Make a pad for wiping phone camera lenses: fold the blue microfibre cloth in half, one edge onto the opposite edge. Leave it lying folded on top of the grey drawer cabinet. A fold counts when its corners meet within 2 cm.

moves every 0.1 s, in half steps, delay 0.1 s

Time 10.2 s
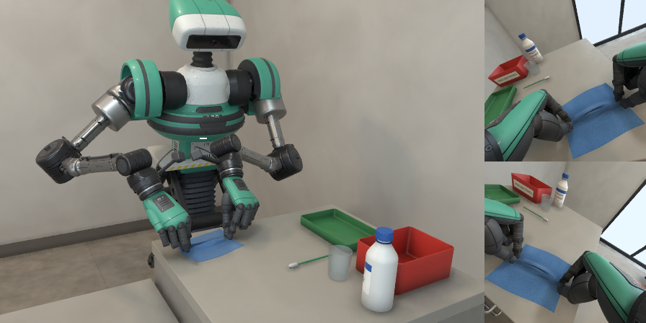C516 R468620486519597517563501422000t516537625i517551626m506544569r490540562l479540555e377588547 L491619504479597484437499578000t516461625i517448626m506456569r490460561l479460555e534602596

Rm500500497l500500498 Lm500500497r500499497l500500498
R500504500m500500497r500501497l500501498 L500502500m500500497l500499498
R500498500m500500497l500501498 L500496500l500499498
R500490500m500501498 L498488499m500499498r499499499
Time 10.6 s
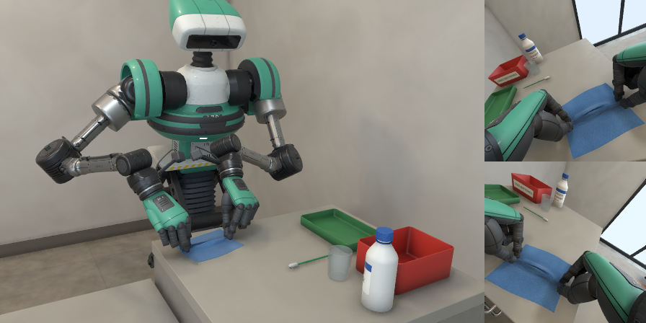C516 R468620486519597517563501422000t516537625i517551626m506544565r490540559l479540553e376588547 L491619504479597484437499578000t516461625i517448626m506456565r491459558l479460553e534602596

R500482500r500501499l500501499 L498480499t500492498i501509497l500499499
R500474500t500509497i501492497r500502499 L500474500t500494498i501507498m500499500r499499500l500500501
R499472502t500507498i501494498m500500502r500501501l500500501 L500472500t500495498i501506498m500500502r500499502
R501478503i501494498m500500503r500500502l501499502 L500478500t500494498i501505498m500501503r500500502l501501502
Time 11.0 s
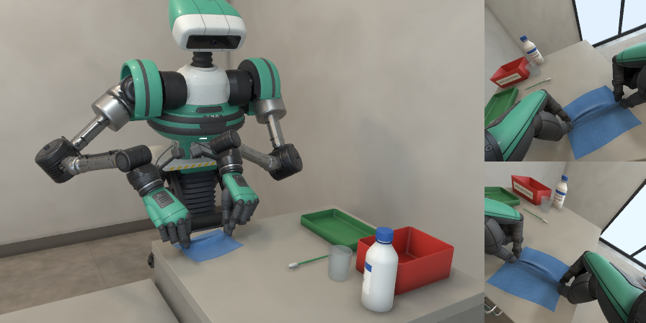C516 R468617486519597517563501422000t516536625i517551625m506545563r490542557l478541551e376588546 L491616504479597484437499578000t516460625i517450625m506455563r490458557l478459552e533601595

R502488501t500509498i501494498m500499503r500500503l501499503 L500490500m500501503r500500502l501501502
Rm500500503 Lt500491498i500506498
R500500500 Lt500494499i499501500r500500501
Ri501493498 Lm500500503r500501502l500500502
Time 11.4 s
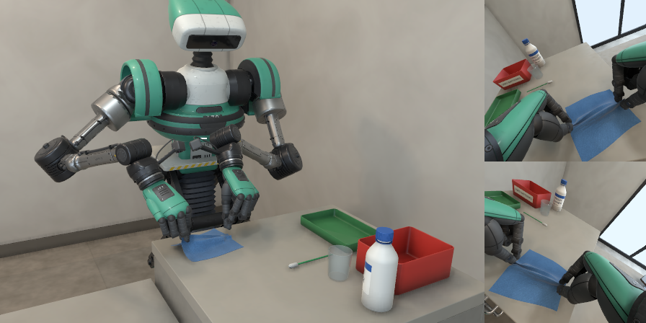C516 R468614486519597517563501422000t516536625i517550625m506544567r490542560l479540554e377587545 L491613503479597484437499578000t515462625i517452625m506456567r490458559l479460554e533600594

Rr499499501 Li500501500m500500504r500501503l500501503
Lt501494498i501503499m500500504r500501503
Lt501494498m500500502
Lt501493498i501505498m500500499r500500499l501500500
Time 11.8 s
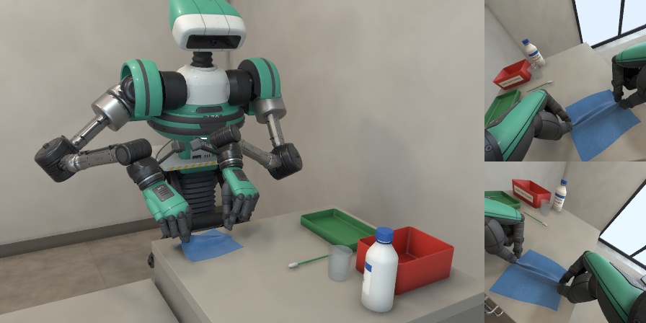C516 R468614486519597517563501422000t515537625i517551626m506544568r490541560l479540554e376587545 L491613503479597484437499578000t515460625i517449626m506456570r490459562l478461557e533600594

Lt500495499i500504499m500500499r500500499
L497498501t500504500i499495501m500500501r500500501l500500501
Lt500514500i498485501m500500503r500500502l500500502
L496500501t501518500i499482500m500500504r500500502
L494504500t500514500r500500502l500500502
